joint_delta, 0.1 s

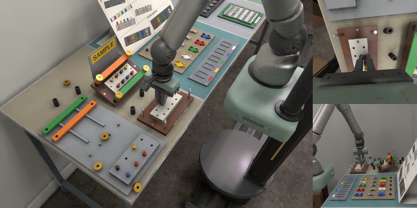R joints -36 29 15 121 -14 31 -28, 324 322 54, 0 0 -100, 100 -1 0, 11. Torso joints 499. Base. Camera 18 841 755, 34 -54 -77, -84 -55 2

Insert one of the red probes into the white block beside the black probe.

R498506497501497492503496 B500500500
